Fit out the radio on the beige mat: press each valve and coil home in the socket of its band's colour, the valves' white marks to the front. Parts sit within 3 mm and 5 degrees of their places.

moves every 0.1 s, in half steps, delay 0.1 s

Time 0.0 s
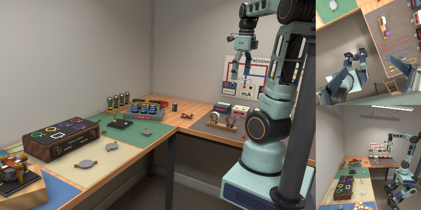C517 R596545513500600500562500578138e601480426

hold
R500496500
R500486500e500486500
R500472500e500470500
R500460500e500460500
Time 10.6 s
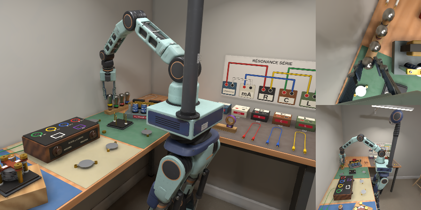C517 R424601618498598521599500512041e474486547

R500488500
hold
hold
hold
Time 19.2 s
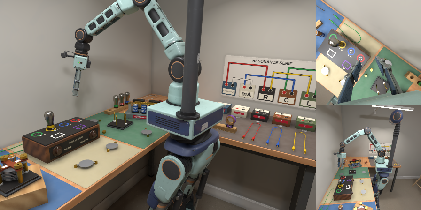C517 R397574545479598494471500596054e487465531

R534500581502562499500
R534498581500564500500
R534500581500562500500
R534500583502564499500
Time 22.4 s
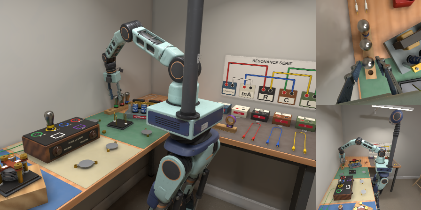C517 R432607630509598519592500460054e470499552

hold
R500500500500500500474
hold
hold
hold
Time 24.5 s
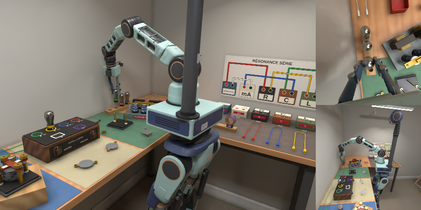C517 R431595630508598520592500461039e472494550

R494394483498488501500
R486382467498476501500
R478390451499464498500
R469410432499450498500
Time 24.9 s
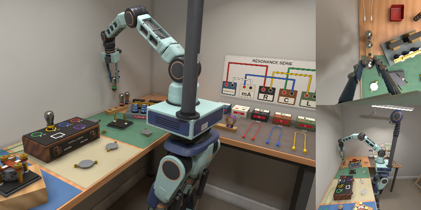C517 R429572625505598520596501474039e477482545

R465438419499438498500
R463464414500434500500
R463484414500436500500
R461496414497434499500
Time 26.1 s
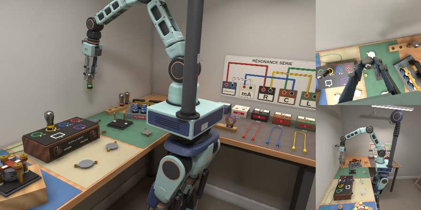C517 R406560570480598508536500593039e492459525

R463500414500436500500
R463500414498436501500
R464500413498434501500
R463502415500434500500
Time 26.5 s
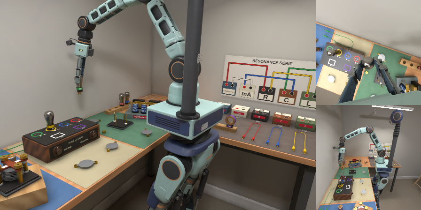C517 R398559550479598498488499599039e491460525

R463500414500434500500
R462500412500434500500
R463500414500434500500
R464500413500434500500
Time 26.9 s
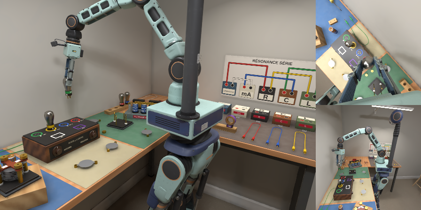C517 R391560534482598490447499585039e486463526

R464500411498434501500
R463500414498434501500
R463502414500434500500
R463506414500434500500
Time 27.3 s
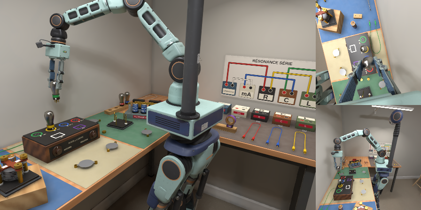C517 R383559513491598482410500543039e477470525

R464512411500434500500
R463528414498436501500
R465546415498436501500
R472572434501450502500
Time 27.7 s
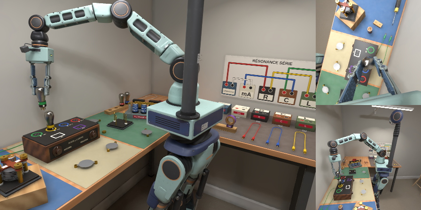C517 R376562496500598479400500501039e463482521

R481588454501464502500
R489578474499480503500
R495556491
R500528500
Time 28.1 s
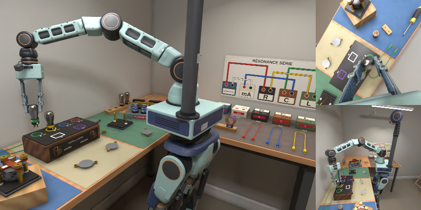C517 R372579485506598480404500472039e453495515

R501506502
hold
hold
R498512501499500498500
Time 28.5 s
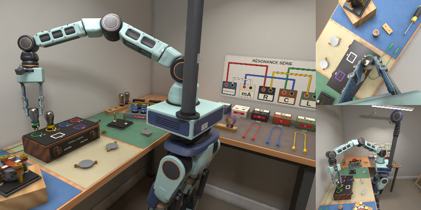C517 R372583485505598480404499472039e453496516

R497524503
R497526503
R498518501
R500516500
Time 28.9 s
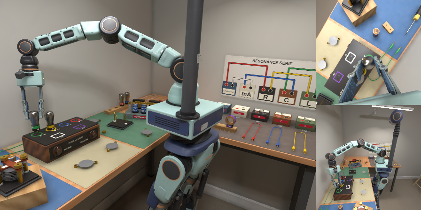C517 R371587485506598479404500472039e451498516

R500518500
R500516500
R500514500
hold
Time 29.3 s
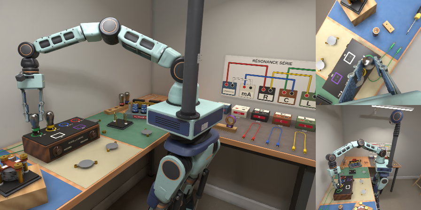C517 R371589485506598479404500472039e451500516

R500510500
hold
hold
R500512500
R500520500
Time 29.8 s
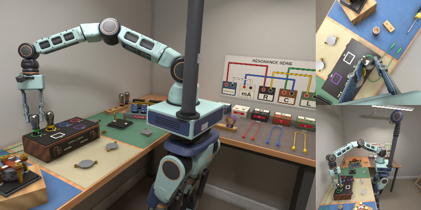C517 R371590485506598479404500472039e451500516

R500526500
R500532500
R500536500
R500534500
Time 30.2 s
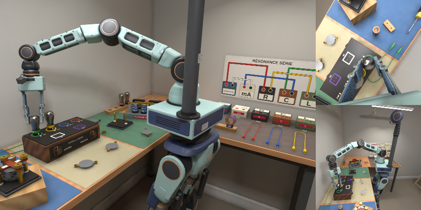C517 R371592485505598479404499472039e450501516

hold
hold
R499524498
R499516498
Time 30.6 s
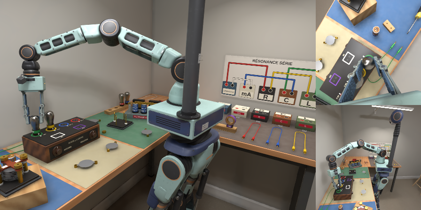C517 R371592485505598479404499472039e450501516

R501506497
R501500497
R501498497
hold
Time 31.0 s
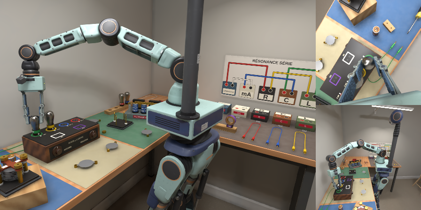C517 R371592485506598479404499472039e451501516

hold
R502498499500500500515
hold
hold
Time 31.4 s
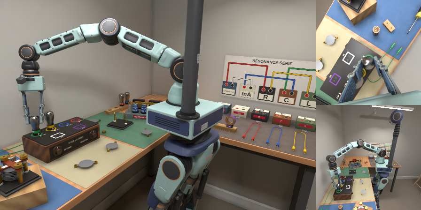C517 R371592485505598479404499472042e451500516

hold
R498502501
hold
R500486500
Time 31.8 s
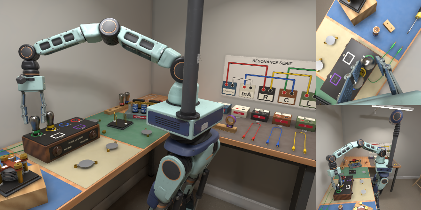C517 R371592485505598479404499472054e451500516

R500460500
R506438517500510500500
R521430546499528498500
R534436577500546500500
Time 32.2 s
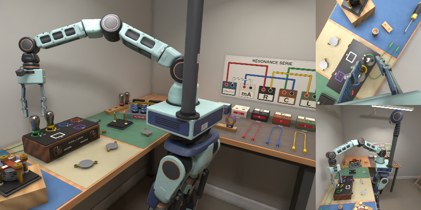C517 R372582487504598479403500477054e453496517

R543456597500558500500
R547478606499564498500
R545490607499564498500
R546496609500564500500
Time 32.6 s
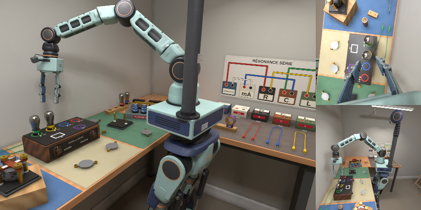C517 R381574509495598479402500521054e467480526

R549496608502564499500
R549498606499564498500
R547500608499566498500
R547500608502564499500
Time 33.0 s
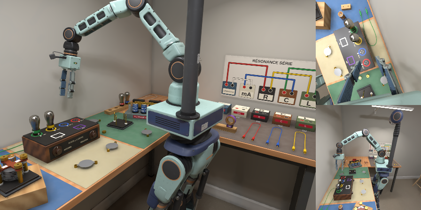C517 R391574532486598484424500565054e480470532

R547500606502564499500
R547500606500564500500
R547500608500564500500
R549500608501564497500
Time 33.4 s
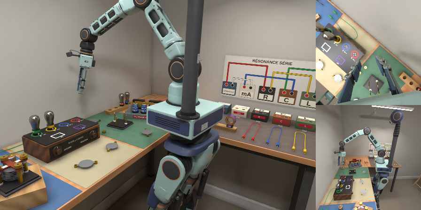C517 R401574556480598492464500593054e488465534

R547498608502566499500
R547500606502564499500
R549500606500564500500
R547500608500564500500
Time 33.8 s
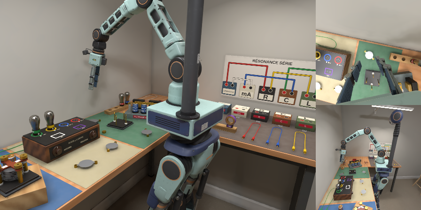C517 R411573579479598503512500599054e491464535

R547500608502564499500
R549500608502564499500
R549498608502566499500
R549502608500566500500
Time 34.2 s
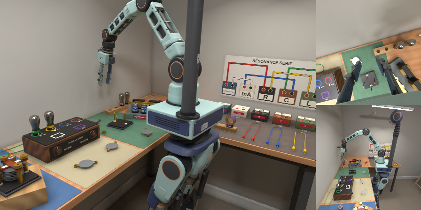C517 R420573600482598511553500585054e491467539

R547506608502566499500
R549514608502564499500
R546522605502562499500
R544540599502560499500
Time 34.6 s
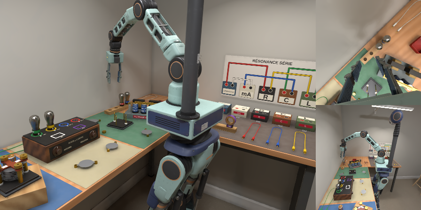C517 R432575627491598518590500544054e487474546

R539562584503550501500
R527568556503534501500
R514558527503518501500
R503540508
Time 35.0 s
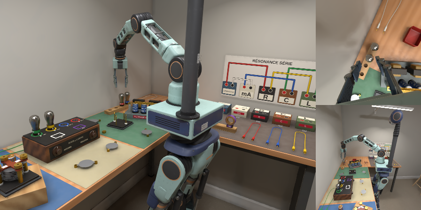C517 R439588643498598520599500513054e482488556

hold
hold
R499500498
hold
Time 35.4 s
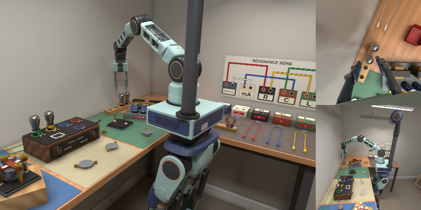C517 R439591643497598521599500512054e481491557

R498508501
R500522500
R500538500
R500544500
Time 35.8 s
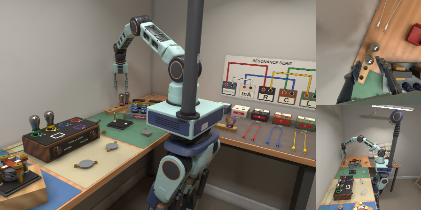C517 R439594643498598521599500512054e481492558

R500544500
R500542500
R500538500
R500532500
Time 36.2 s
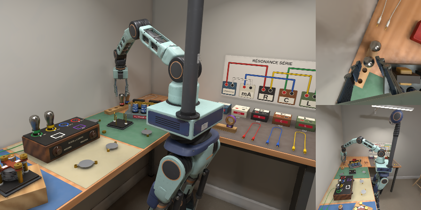C517 R439604643498598521599500512054e480496559

R500520500500500500500
hold
hold
R500498500500500500474
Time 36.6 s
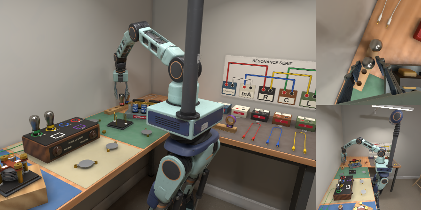C517 R439608643498598521599500512054e479499560

hold
hold
hold
hold
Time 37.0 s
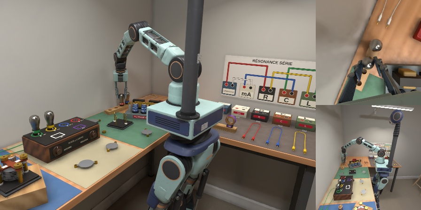C517 R439608643498598521599500512040e479499560

hold
hold
R500492500
R500482500
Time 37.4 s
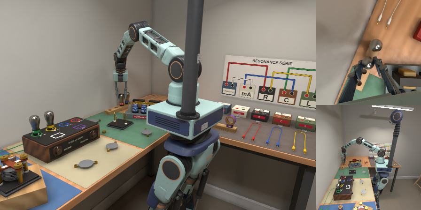C517 R439608643498598521599500512039e479499560

R500470500
R500466500
R500466500
R500476500
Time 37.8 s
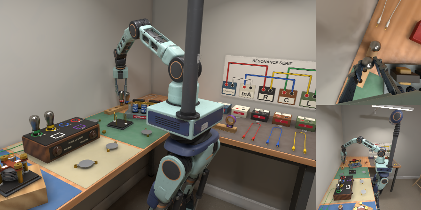C517 R439601643498598521599500512039e480496559

R500486500
hold
hold
hold
R499476498
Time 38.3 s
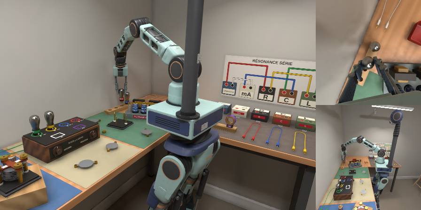C517 R439599643498598521599500512039e480494559

R499448496500498500500
R494418483500488500500
R488406468500478500500
R478408444499462498500
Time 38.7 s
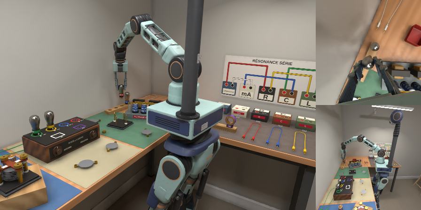C517 R439591642497598521599500514039e482488556

R471424425497448499500
R465448415497442499500
R466470410497440499500
R464486407498436501500
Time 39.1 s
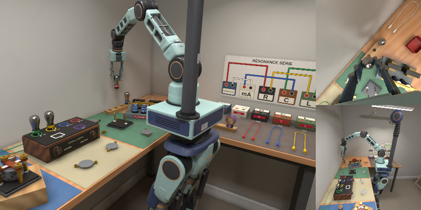C517 R433572627490598519587500549039e488474546

R466494410498438501500
R468498410498436501500
R464500407499436498500
R464500407499436498500
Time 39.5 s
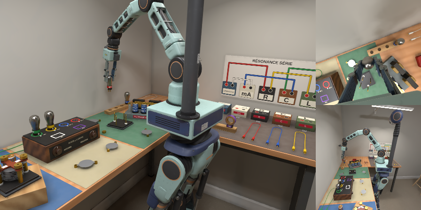C517 R426570607482598512555500584039e494466540

R464500407497436499500
R467500408498436501500
R467500408498436501500
R465502408497438499500
